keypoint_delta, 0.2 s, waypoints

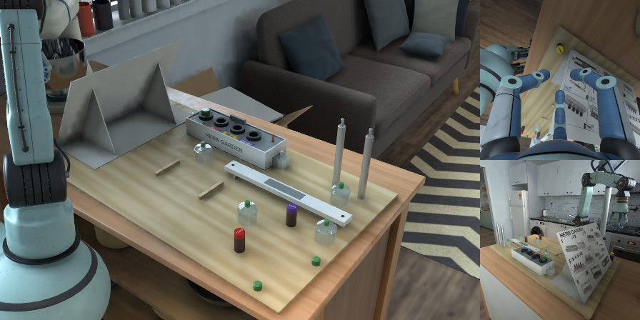R -577 634 1387, 0 100 1, 65 -1 76, 38, tips 0 -27 147, 23 14 147, -23 13 147. Base. Camera 889, 0 54 84, 100 0 0

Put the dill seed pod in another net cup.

R491552499501500503495500497t500500500i500500500m500500500
